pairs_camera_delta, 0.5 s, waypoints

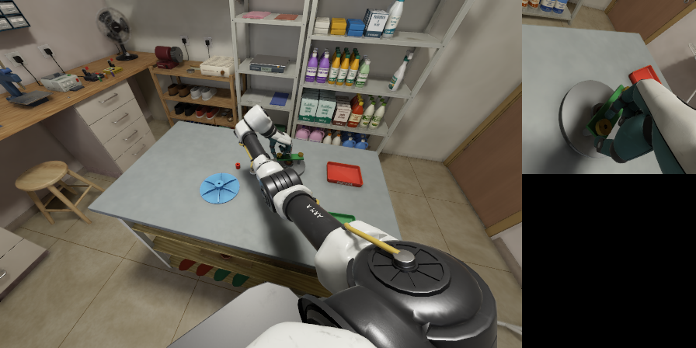R 84 -90 830, 1 73 68, 95 -22 23, 17, tips 16 25 125, 15 69 125, 6 44 74, -10 40 66, -22 39 59. Base. Head -33 45. Camera 1460, 1 -69 -73

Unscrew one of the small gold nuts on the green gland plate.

position x=+0 y=+0 z=+1 rotation rx=-0.9 ry=-1.2 rz=-1.8 grip=-8 thumb thumb_x=-1 thumb_y=+6 thumb_z=+0 index index_x=+0 index_y=-5 index_z=+0 middle middle_x=+0 middle_y=+0 middle_z=+1 ring ring_x=+0 ring_y=+0 ring_z=-1 little little_x=+0 little_y=+0 little_z=+0 | base forward=+0 left=+0 turn_left=+0.0
